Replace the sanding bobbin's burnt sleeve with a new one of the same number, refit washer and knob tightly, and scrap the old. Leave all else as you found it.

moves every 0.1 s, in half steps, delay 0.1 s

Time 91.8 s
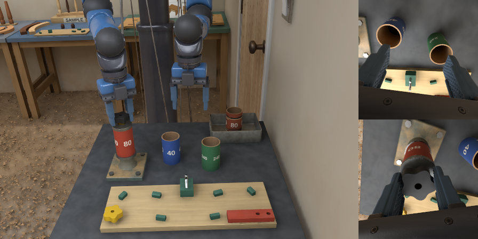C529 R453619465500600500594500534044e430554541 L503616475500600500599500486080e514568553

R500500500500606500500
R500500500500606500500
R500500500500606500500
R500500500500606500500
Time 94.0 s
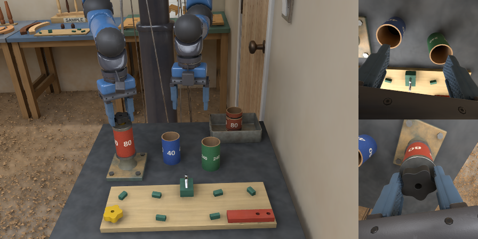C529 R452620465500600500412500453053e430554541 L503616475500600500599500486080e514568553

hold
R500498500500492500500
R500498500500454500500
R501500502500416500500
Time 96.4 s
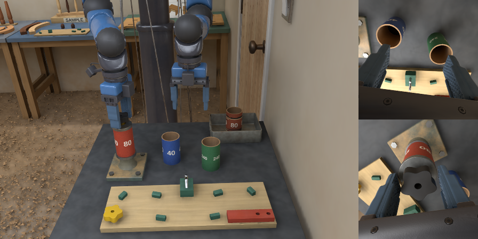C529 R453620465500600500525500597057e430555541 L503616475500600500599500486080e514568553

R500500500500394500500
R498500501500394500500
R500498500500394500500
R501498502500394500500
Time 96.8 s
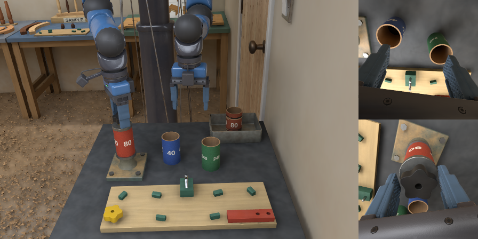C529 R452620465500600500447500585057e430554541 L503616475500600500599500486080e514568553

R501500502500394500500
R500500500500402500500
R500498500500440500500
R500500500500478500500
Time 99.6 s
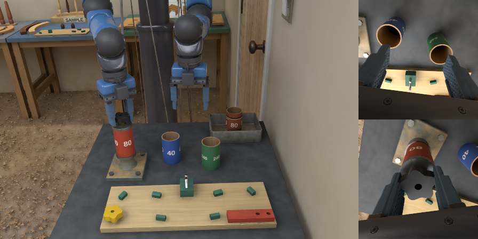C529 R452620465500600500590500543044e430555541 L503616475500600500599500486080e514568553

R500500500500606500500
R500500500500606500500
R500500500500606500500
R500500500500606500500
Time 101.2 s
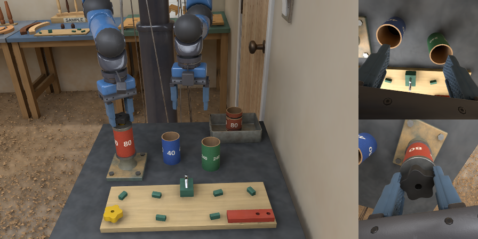C529 R453620465500600500412500452044e430554541 L503616475500600500599500486080e514568553

hold
R500500500500500500513
hold
hold
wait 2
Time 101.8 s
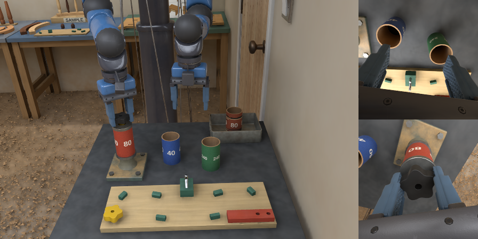C529 R453620465500600500411500454046e430554541 L503616475500600500599500486080e514568553

hold
R501498502500492500500
R501498502500454500500
R499500503500416500500
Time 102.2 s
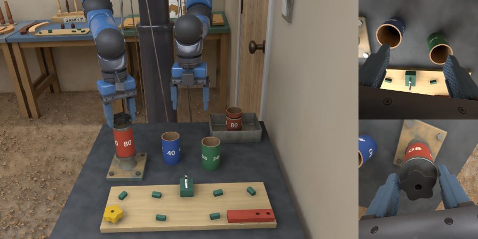C529 R453620465500600500413500452057e430554541 L503616475500600500599500486080e514568553

R498500501500398500500
R500500500500394500500
R500500500500394500500
R500500500500394500500
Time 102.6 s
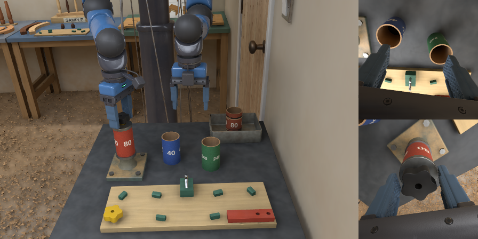C529 R453620465500600500466500406057e430554541 L503616475500600500599500486080e514568553

R500498500500394500500
R500498500500394500500
R500500500500394500500
R501500502500394500500
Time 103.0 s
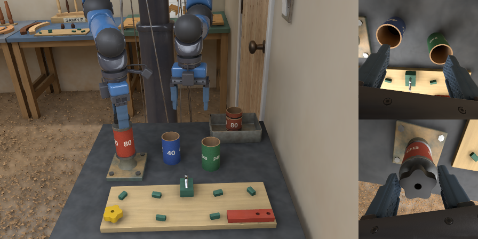C529 R453620465500600500544500410057e430554541 L503616475500600500599500486080e514568553

R501498502500394500500
R500500500500396500500
R500500500500394500500
R500498500500394500500
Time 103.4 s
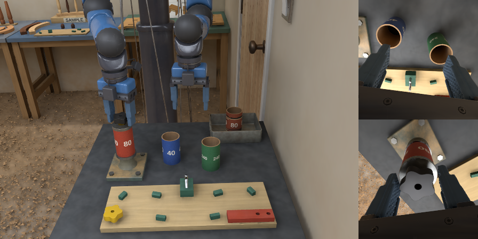C529 R453620465500600500592500461057e430555541 L503616475500600500599500486080e514568553

R500498500501394502500
R500500500501394502500
R501500502500394500500
R501500502500394500500
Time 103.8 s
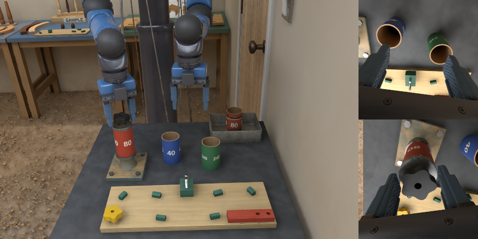C529 R453620465499600500588500548057e430554541 L503616475500600500599500486080e514568553

R498500501500394500500
R500498500500394500500
R500498500500394500500
R500500500500394500500
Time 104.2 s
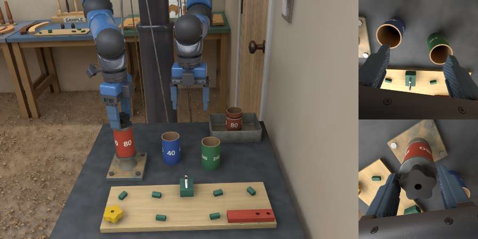C529 R453620465500600500526500597057e430554541 L503616475500600500599500486080e514568553

R500500500500396500500
R500498500500394500500
R500498500500394500500
R500500500500394500500
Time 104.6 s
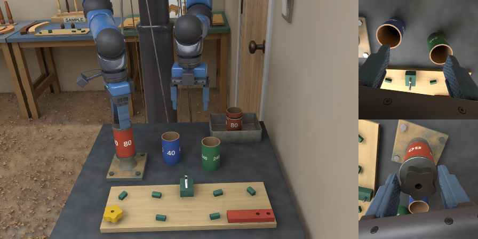C529 R453620465500600500448500585057e430554541 L503616475500600500599500486080e514568553

R501500502500394500500
R501500502500402500500
R500500500500438500500
hold
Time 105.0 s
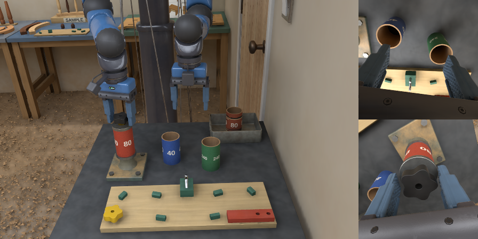C529 R453620465500600500405500532057e430554541 L503616475500600500599500486080e514568553

R498498501
hold
hold
R500500500500500500475
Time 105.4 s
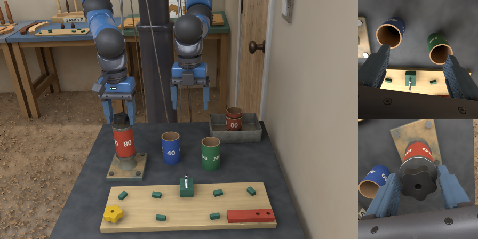C529 R452620465500600500401500515057e430554541 L503616475500600500599500486080e514568553

hold
hold
hold
hold
hold
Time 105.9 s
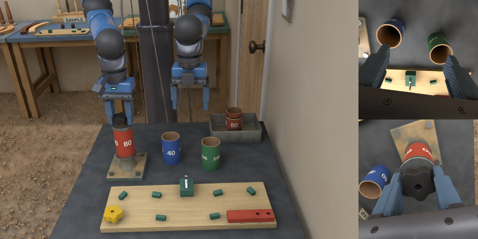C529 R452620465500600500401500514044e430554541 L503616475500600500599500486080e514568553

R501498502500508500500
R501498502498544501500
R501498502500584500500
R501498502500602500500
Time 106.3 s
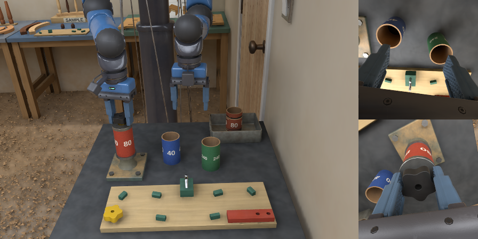C529 R452620465500600500404500529044e430554541 L503616475500600500599500486080e514568553

R501498502500606500500
R501498502500606500500
R500498500500606500500
R500498500500606500500
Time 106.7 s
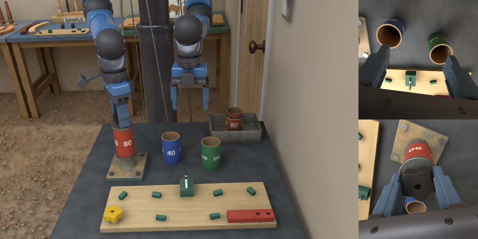C529 R452620465500600500453500588044e430554541 L503616475500600500599500486080e514568553

R500498500500606500500
R500498500500606500500
R502498499500606500500
R502498499500606500500
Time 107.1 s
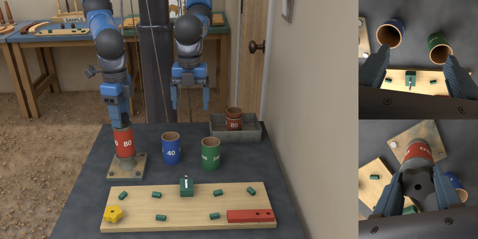C529 R452620465500600500541500591044e430554541 L503616475500600500599500486080e514568553

R502498499500606500500
R500498500500606500500
R500498500500606500500
R500498500500606500500
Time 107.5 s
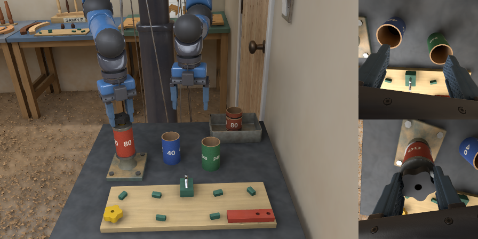C529 R452620465500600500594500533044e430555541 L503616475500600500599500486080e514568553

R500498500500604500500
R500500500500606500500
R500500500500606500500
R500500500500606500500
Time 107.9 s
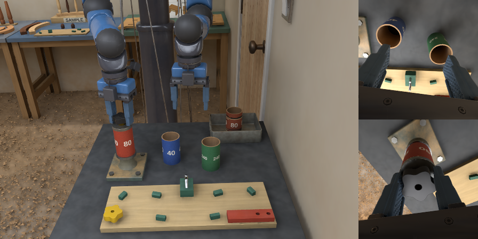C529 R453620465500600500589500455044e430555541 L503615475500600500599500486080e514568553

R500500500500606500500
R500500500500606500500
R500500500500606500500
R500500500500606500500
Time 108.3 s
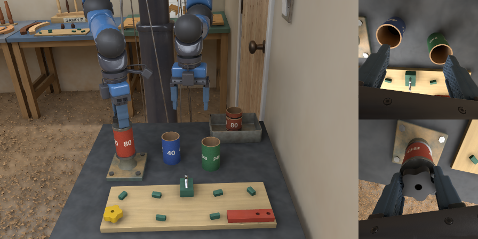C529 R453620465500600500530500405044e430554541 L503616475500600500599500486080e514568553

R500500500500606500500
R500500500500606500500
R500500500500606500500
R500500500500606500500
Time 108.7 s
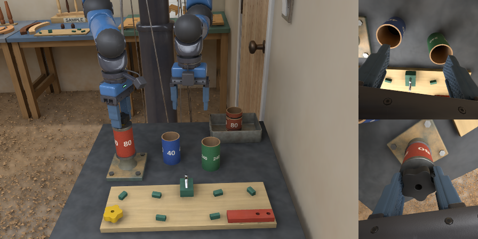C529 R453620465500600500451500413044e430554541 L503616475500600500599500486080e514568553

R500500500500598500500
R500500500500562500500
hold
hold
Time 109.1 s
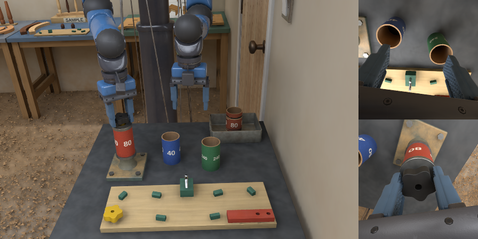C529 R453620465500600500412500453044e430554541 L503616475500600500599500486080e514568553

hold
R500500500500500500513
hold
hold
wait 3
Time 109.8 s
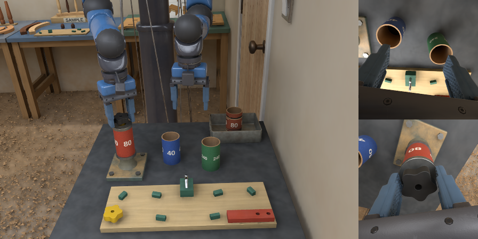C529 R453620465500600500412500453051e430554541 L503616475500600500599500486080e514568553

R501498502500476500500
R499498503500434500500
R499498503500406500500
R500500500500400500500
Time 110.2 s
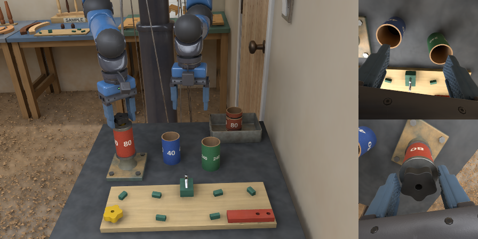C529 R453620465500600500425500434057e430554541 L503616475500600500599500486080e514568553

R500500500500398500500
R500500500500396500500
R500500500500396500500
R500500500500398500500
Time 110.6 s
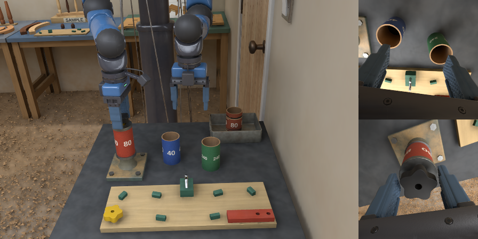C529 R453620465500600500493500400057e430554541 L503616475500600500599500486080e514568553

R500498500500398500500
R501498502500396500500
R501498502500396500500
R500500500500398500500
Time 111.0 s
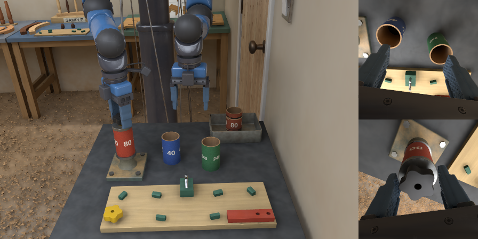C529 R453620465500600500558500418057e430555541 L503616475500600500599500486080e514568553

R500500500500398500500
R500500500501398502500
R500500500501398502500
R500498500500398500500
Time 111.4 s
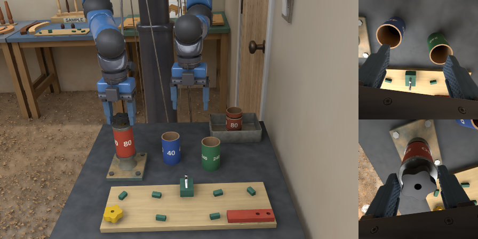C529 R453620465500600500600500493057e430554541 L503616475500600500599500486080e514568553

R500498500500420500500
R499500503500462500500
hold
hold
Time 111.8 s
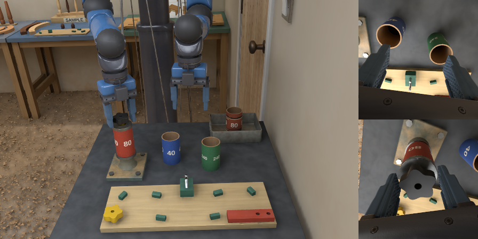C529 R453620465500600500589500546057e430555541 L503616475500600500599500486080e514568553

hold
R500498500500500500475
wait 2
R500500500
hold
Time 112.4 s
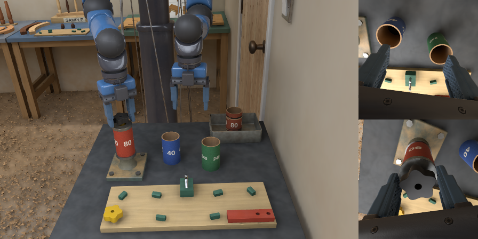C529 R452620465500600500588500547046e430555541 L503616475500600500599500486080e514568553

hold
R500500500500522500500
R500500500500558500500
R500500500500584500500
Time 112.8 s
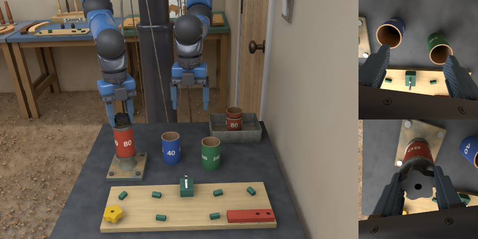C529 R452620465500600500594500535044e430555541 L503616475500600500599500486080e514568553

R500500500500592500500
R500500500500592500500
R500500500500592500500
R500500500500592500500
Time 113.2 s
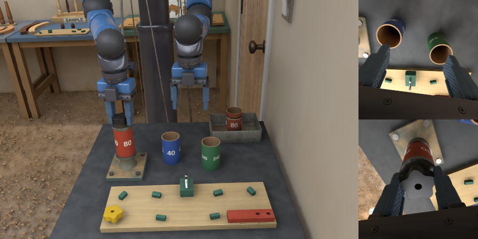C529 R452620465500600500595500468044e430554541 L503616475500600500599500486080e514568553

R500500500500592500500
R500500500500592500500
R500500500500592500500
R500500500500592500500
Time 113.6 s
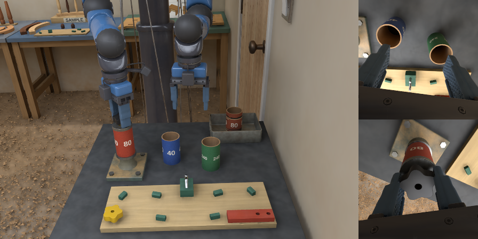C529 R453620465500600500551500414044e430554541 L503616475500600500599500486080e514568553

R500500500500592500500
R500500500500580500500
R500500500500558500500
R500500500500542500500
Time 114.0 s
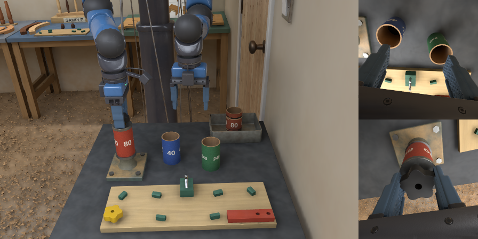C529 R453620465500600500491500400044e430554541 L503616475500600500599500486080e514568553

R500500500498538501500
R500500500498540501500
R500500500500540500500
R500500500500540500500
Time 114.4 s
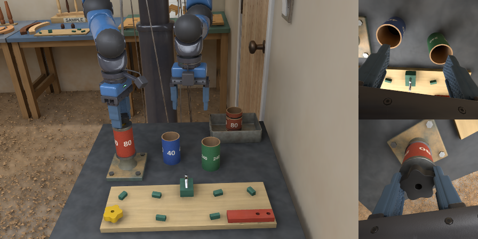C529 R453620465500600500463500407044e430554541 L503616475500600500599500486080e514568553

R500500500500542500500
R500500500500534500500
hold
hold
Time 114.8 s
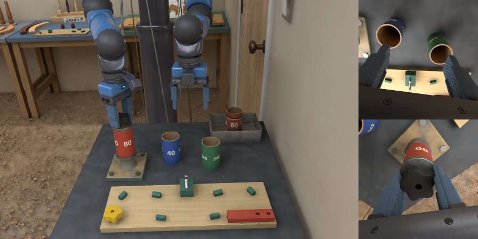C529 R453620465500600500443500418044e430554541 L503616475500600500599500486080e514568553

hold
R500500500500504500528
hold
hold
hold
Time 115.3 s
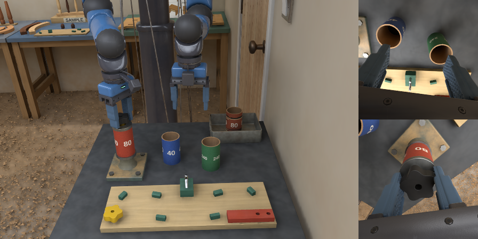C529 R453620465500600500442500419051e430554541 L503616475500600500599500486080e514568553

hold
hold
R501486502
R501460502
